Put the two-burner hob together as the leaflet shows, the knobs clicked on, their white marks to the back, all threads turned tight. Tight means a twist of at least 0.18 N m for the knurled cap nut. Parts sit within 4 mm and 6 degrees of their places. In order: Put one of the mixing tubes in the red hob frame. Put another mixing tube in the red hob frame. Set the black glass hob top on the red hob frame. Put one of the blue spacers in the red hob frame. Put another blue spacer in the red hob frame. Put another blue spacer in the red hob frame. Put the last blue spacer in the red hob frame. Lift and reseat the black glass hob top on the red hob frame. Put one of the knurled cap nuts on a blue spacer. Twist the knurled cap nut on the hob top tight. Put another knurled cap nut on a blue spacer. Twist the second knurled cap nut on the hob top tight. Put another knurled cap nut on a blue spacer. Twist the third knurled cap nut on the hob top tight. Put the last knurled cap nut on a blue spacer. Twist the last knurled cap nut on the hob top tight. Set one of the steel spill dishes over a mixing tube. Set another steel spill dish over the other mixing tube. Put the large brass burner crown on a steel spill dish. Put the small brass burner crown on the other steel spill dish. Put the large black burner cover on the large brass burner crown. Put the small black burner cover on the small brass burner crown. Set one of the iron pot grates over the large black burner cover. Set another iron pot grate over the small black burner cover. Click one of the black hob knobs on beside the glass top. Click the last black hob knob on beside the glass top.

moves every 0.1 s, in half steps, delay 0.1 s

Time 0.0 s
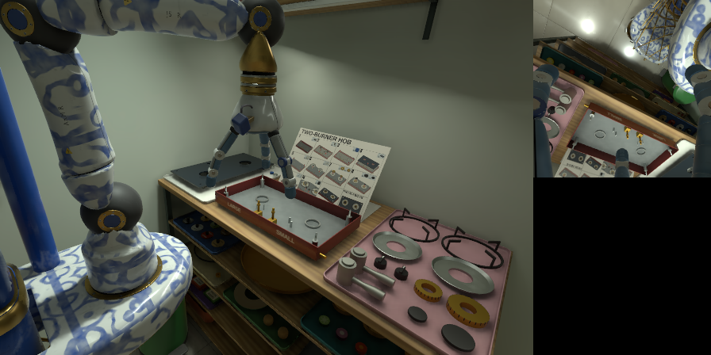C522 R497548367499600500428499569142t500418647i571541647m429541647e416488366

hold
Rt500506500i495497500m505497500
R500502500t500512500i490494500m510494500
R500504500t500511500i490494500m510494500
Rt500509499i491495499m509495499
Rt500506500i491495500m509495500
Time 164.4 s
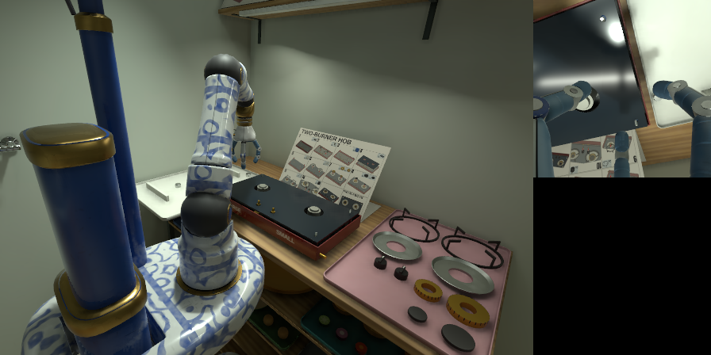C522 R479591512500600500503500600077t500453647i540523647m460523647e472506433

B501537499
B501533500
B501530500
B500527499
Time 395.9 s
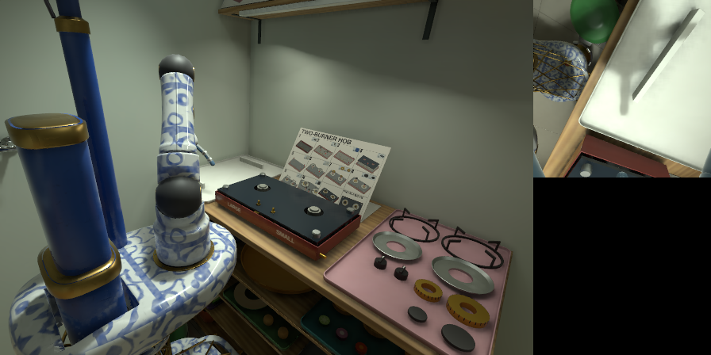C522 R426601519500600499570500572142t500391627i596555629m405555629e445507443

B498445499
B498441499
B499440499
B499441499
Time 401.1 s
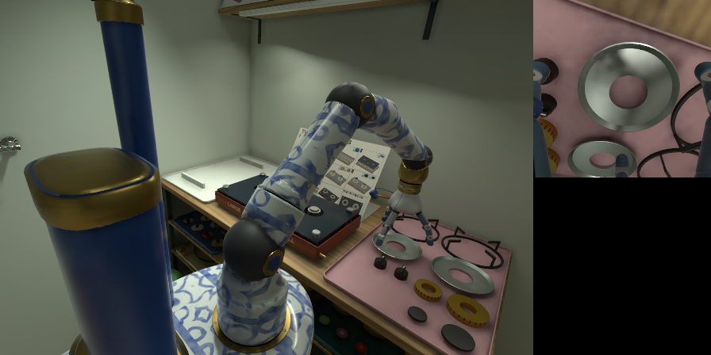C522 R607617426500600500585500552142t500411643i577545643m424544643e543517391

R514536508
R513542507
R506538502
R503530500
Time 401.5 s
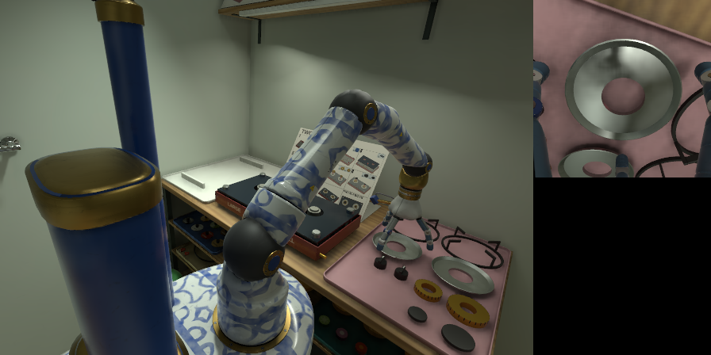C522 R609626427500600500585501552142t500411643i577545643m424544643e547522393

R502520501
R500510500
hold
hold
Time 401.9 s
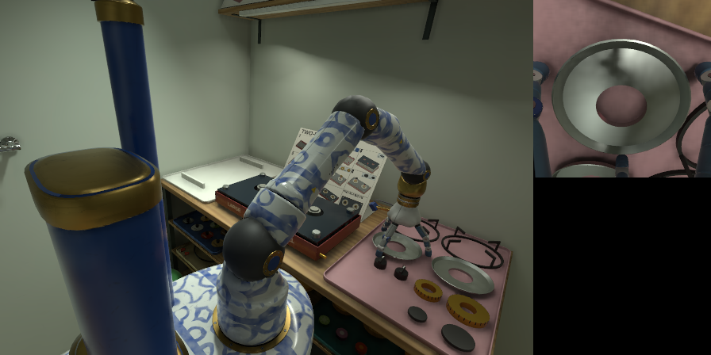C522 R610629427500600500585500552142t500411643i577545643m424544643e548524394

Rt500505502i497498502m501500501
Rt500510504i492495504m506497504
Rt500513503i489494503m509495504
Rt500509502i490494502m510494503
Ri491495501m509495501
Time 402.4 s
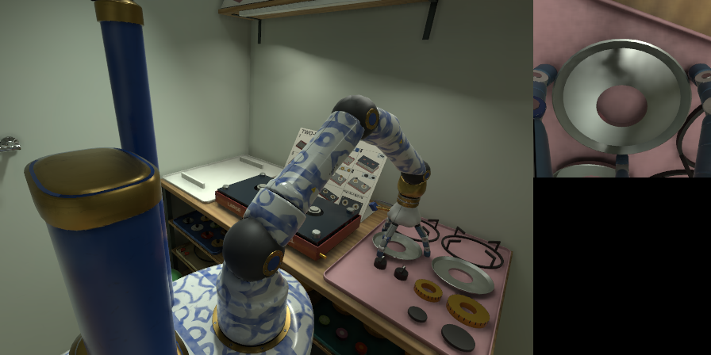C522 R609628427500600500585500552142t500421646i568539646m431540646e548523394

Rt500497500i497498501m502499501
Rt500499501i489494504m509495504
Rt500507503i480489506m519489506
Rt500514504i474486505m525486505
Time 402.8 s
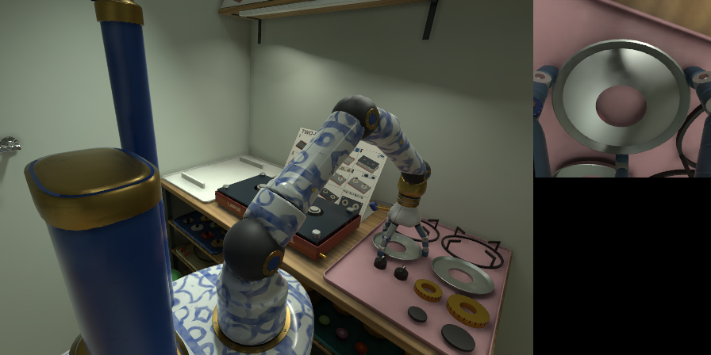C522 R610628427500600500585500552141t500419646i567538646m432538647e548523394

hold
Rm523489504
Ri476487504
Rm522488504
R500498500
R498480499
R498454499
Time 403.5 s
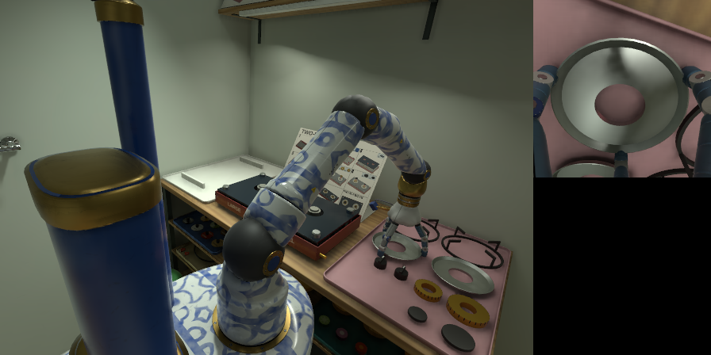C522 R610626427500600500585500552139t500420647i566536647m433537647e547522393

R497426500
R495410504
R477414515500500500500
R453426530
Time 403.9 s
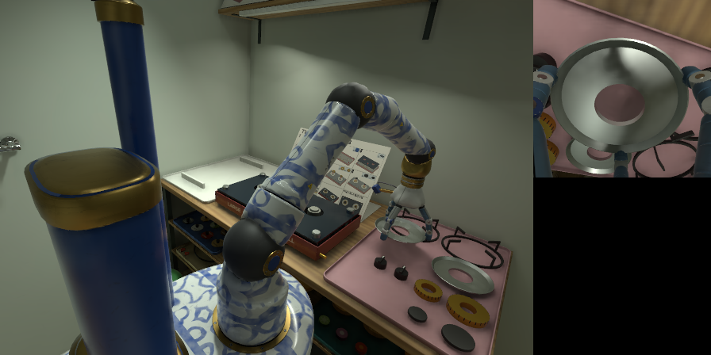C522 R607609429500600500585500552139t500420647i566536647m433537647e541515390

R434452543
R421478551
R418490554t500514503i477486504
R416494555
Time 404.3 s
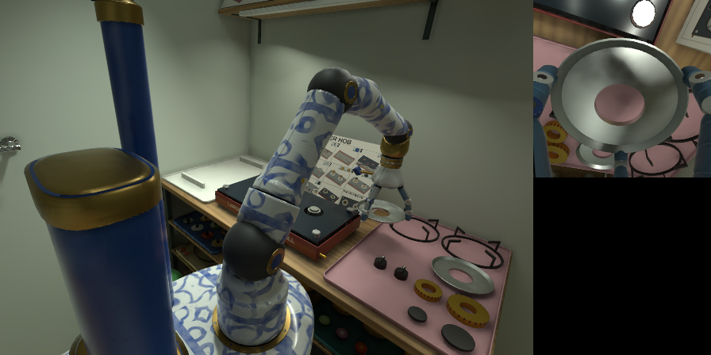C522 R588601441501600500585500552139t500419646i566536647m433537647e531510391

R416496555
R414498557502500501500
R416496555t500515504m521488504e458494517
R416496555
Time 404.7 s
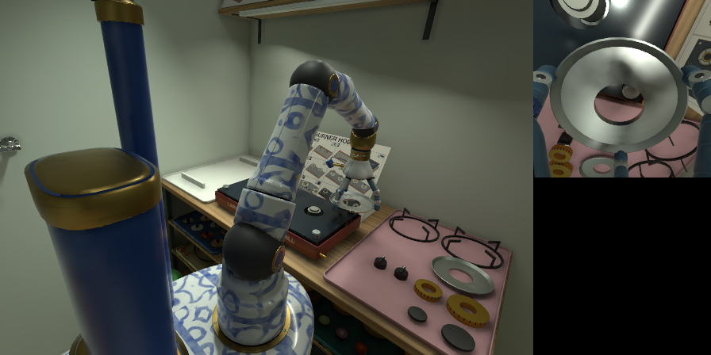C522 R572601452501600500585499552139t500419646i566535647m433536647e522508394

R414496557
R416496555
R416498555
R416498555
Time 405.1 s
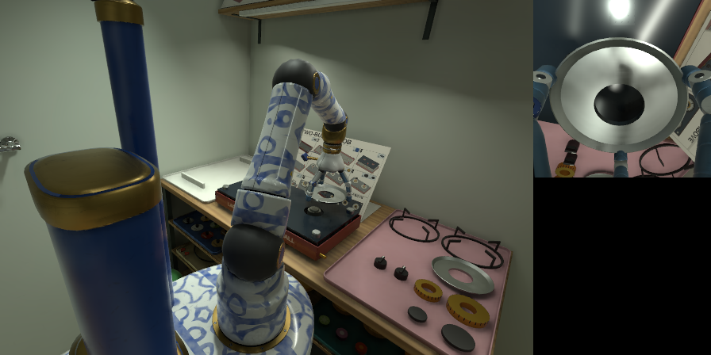C522 R550600466500600500585500552139t500419646i566535647m433536647e514508398

R416496555
R416496555
R414496557i478487504m520487504
R416496555
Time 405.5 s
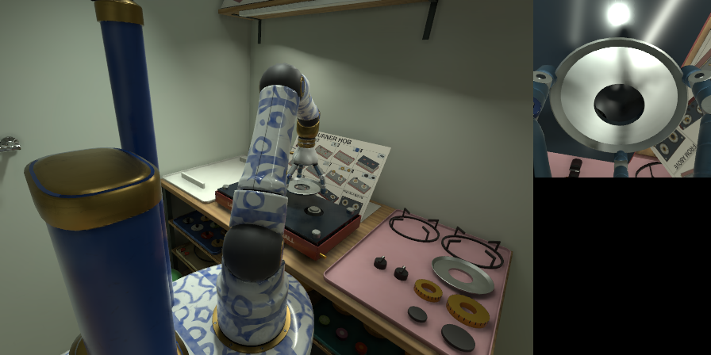C522 R533600477500600499585500552139t500419646i566535647m433536647e508511403

R417496556
R416498555
R416498555502500501500
R416496555
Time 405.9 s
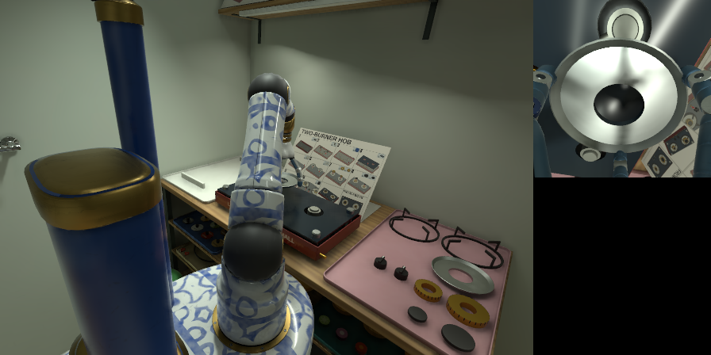C522 R512599491500600499585500552139t500419646i566535647m433536647e501517411

R420498553
R428504549
R449514532503500500500
R473520517t500516504i479486503m520488504
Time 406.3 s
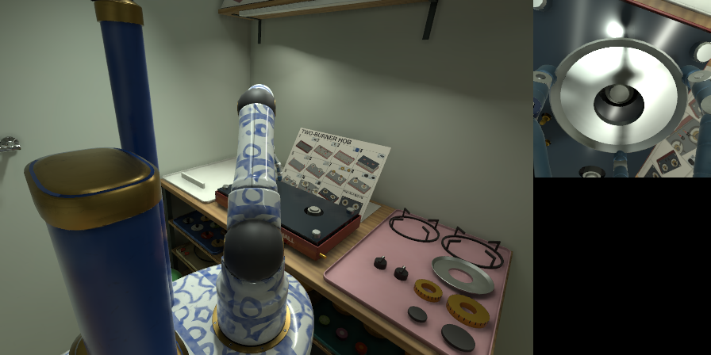C522 R499600499500600500585500552139t500419646i566535647m433536647e495525418

R491512506
R499504502
hold
hold
R511508491
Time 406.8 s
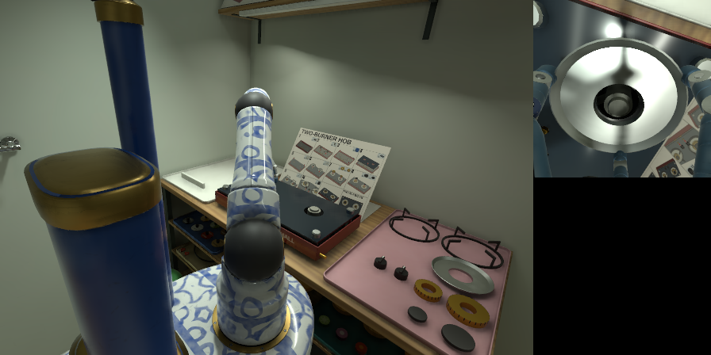C522 R497602500500600500585500552138t500419646i566535647m433535647e494526419

R525518483
R525522483
R517522487
R509522494
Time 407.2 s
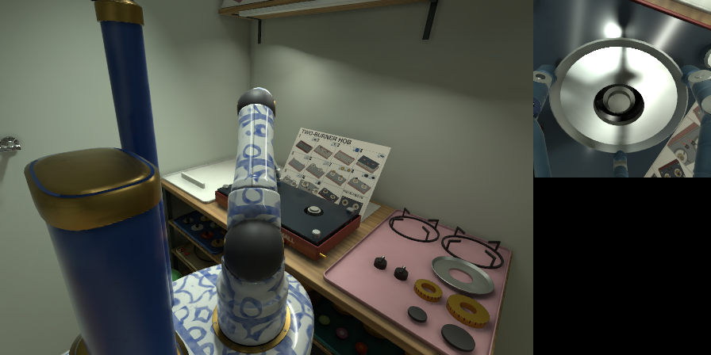C522 R502606497500600500585500552138t500419646i566535647m433535647e496524417

R504520498t500517505i480486504m519487504
R500512500
hold
hold
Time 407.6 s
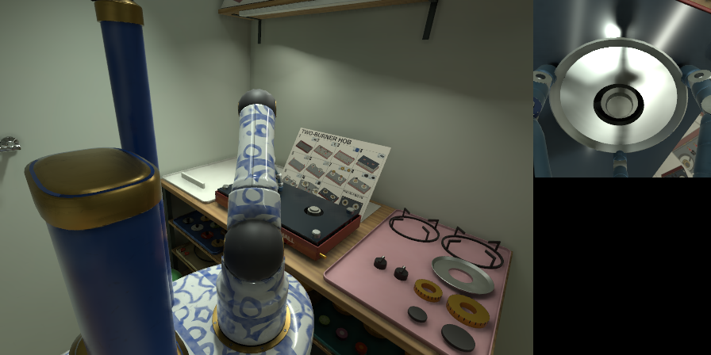C522 R502610497500600500585500552139t500418646i566535647m433535647e496525418

hold
R501502498
R501506498
R500508500
R500510500
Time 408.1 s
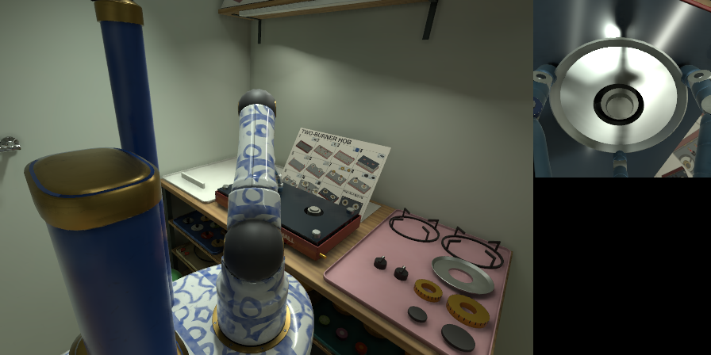C522 R502611497500600500585500552139t500418646i566535647m433535647e496525418

R500508500t500517504i481486503m519488504
R500498500
hold
hold
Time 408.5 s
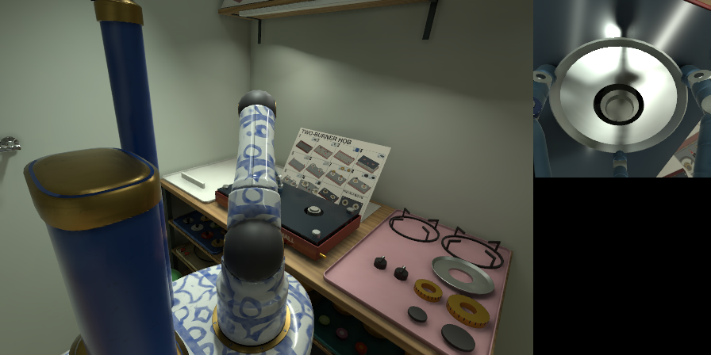C522 R502611497500600500585500552139t500418646i566534647m433535647e496525418

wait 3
R501500498t500515504i485487503m515489503
Rt500509503i490492503m509493503
Rt500503501i497497501m503498501
Rt500499500i500501500m499500500
Ri500501500m499501500
Rt500499500i501501500m499501500
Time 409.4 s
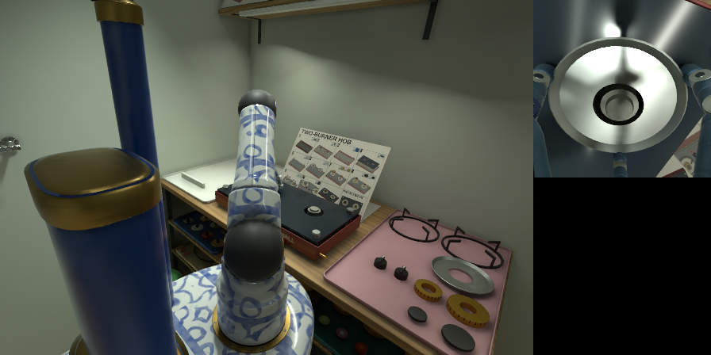C522 R503611497500600500585500552142t500416645i568535646m431536647e496525418

Rt500498500i502501501m499501501
Rt500495498i506504499m496503499
Ri506505498m496505498
Rt500498499i504505498
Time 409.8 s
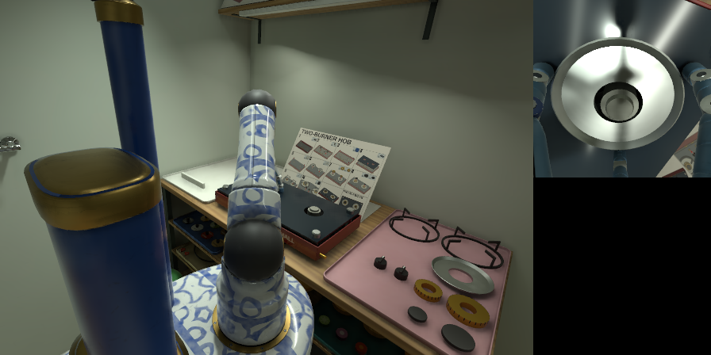C522 R503611497500600500585500552142t500412644i573539646m427539646e496525418

Rt500502500m498504498
hold
Rt500502501i500501500
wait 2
R500500500
hold
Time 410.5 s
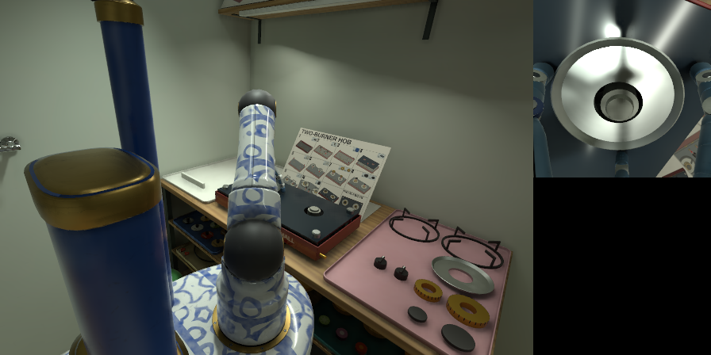C522 R503611497500600500585500552142t500414645i574542645m426543644e496525418

hold
R501474498
R505452494t500499499i501501499m499501499
R530454470500494500500t500497498i502502498m498502498
R556468444500490500500
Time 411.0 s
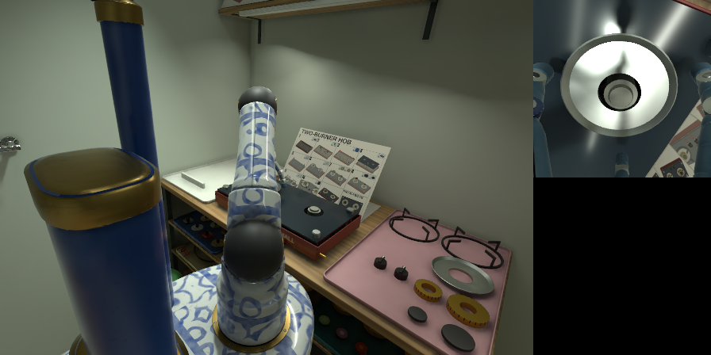C522 R505604494500600501584499554142t500413644i575543644m425543644e498520414

R567484428497488500500m498501499
R571496423497486500500
R572502424498486499500
R575502421498486499500
